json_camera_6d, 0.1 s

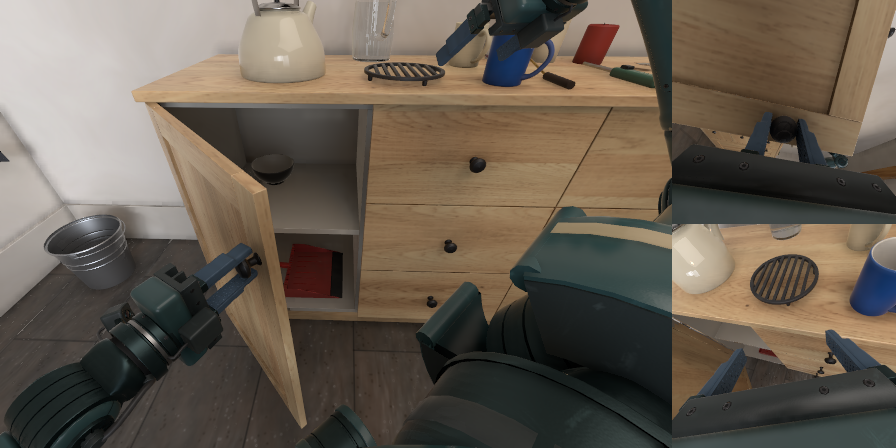R 218 -266 449, -28 6 96, 93 -23 29, 110. L -125 55 392, 52 -52 67, 0 -79 -61, 33. Camera 963, 0 -79 -62
{"right": {"position": [0.218, -0.266, 0.449], "rotation": [-0.235, -0.972, -0.005, 0.929, -0.226, 0.291], "gripper": 0.110}, "left": {"position": [-0.125, 0.055, 0.392], "rotation": [-0.852, -0.322, 0.413, 0.000, -0.789, -0.615], "gripper": 0.033}}

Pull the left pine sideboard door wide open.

{"right": {"position": [0.252, -0.282, 0.457], "rotation": [-0.249, -0.968, -0.021, 0.916, -0.243, 0.320], "gripper": 0.110}, "left": {"position": [-0.172, 0.074, 0.368], "rotation": [-0.861, -0.309, 0.404, 0.000, -0.794, -0.608], "gripper": 0.000}}
